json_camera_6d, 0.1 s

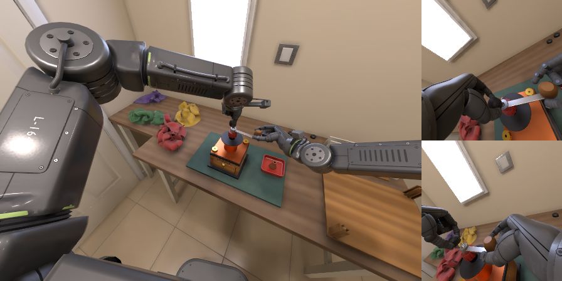R 169 -26 519, -85 -1 52, 41 -64 65, 18, tips 13 18 104, 13 61 105, 5 36 62, -8 34 56, -18 33 50. L 84 -68 522, 0 71 70, -7 70 -71, 11, tips 13 -23 104, 13 -56 105, 6 -38 53, -8 -36 47, -18 -35 43. Base. Camera 575, 0 -71 -70
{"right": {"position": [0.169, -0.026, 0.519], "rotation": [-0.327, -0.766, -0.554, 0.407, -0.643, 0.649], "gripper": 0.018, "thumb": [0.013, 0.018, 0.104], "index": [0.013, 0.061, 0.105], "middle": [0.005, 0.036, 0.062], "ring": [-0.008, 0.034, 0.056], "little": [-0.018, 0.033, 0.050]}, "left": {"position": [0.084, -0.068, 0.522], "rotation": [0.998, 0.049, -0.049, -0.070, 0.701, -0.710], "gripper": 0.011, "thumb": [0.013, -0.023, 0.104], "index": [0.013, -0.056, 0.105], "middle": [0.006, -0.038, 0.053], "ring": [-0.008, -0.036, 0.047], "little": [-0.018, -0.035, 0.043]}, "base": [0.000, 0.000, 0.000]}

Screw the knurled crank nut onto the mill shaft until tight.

{"right": {"position": [0.169, -0.026, 0.518], "rotation": [-0.326, -0.767, -0.553, 0.406, -0.642, 0.651], "gripper": 0.018, "thumb": [0.013, 0.018, 0.104], "index": [0.013, 0.061, 0.105], "middle": [0.006, 0.036, 0.062], "ring": [-0.009, 0.034, 0.056], "little": [-0.018, 0.033, 0.050]}, "left": {"position": [0.085, -0.068, 0.523], "rotation": [0.998, 0.049, -0.049, -0.070, 0.701, -0.710], "gripper": 0.000, "thumb": [0.014, -0.034, 0.101], "index": [0.014, -0.044, 0.102], "middle": [0.006, -0.038, 0.053], "ring": [-0.008, -0.036, 0.047], "little": [-0.018, -0.035, 0.043]}, "base": [0.000, 0.000, 0.000]}
